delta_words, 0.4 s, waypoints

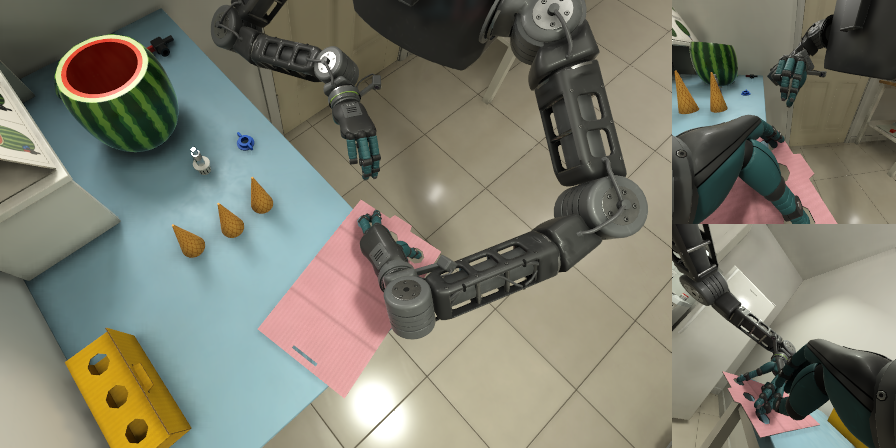R 68 666 405, 16 70 -70, 16 -72 -68, 14, tips 15 32 125, 24 61 125, 6 61 125, -10 40 66. L 125 730 292, 38 79 48, 72 7 -69, 96, tips 15 12 123, 23 -106 124, 6 -106 125, -10 -40 66. Base. Camera 745, 1 92 40, 100 -1 0

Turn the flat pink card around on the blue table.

R right 0 tipaway 0 open 1t500500500i500500500m500500500r500500500 L right 15 up 14 away 1 cw 3t500501500i500500500m499503501r500500501 B500500500
